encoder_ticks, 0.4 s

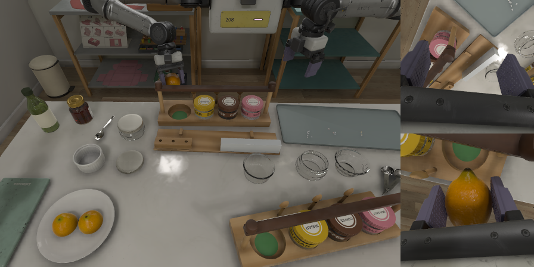R joints 112 77 -124 141 -115 61 -130, 384 -295 122, 38 15 -91, 36 -93 0, 60. L joints 102 38 -90 114 102 -93 -168, 454 133 239, 0 0 -100, 90 44 0, 94. Torso joints 382. Base. Camera 1133 -179 646, -68 -1 -74, -1 100 -1
3322,2918,635,3656,735,2744,565,60,3208,2483,1023,3347,3204,995,137,94,382,0,0,2048

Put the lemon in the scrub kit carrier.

3268,2900,630,3639,625,2681,615,56,3208,2483,1023,3347,3204,995,138,94,382,0,0,2048
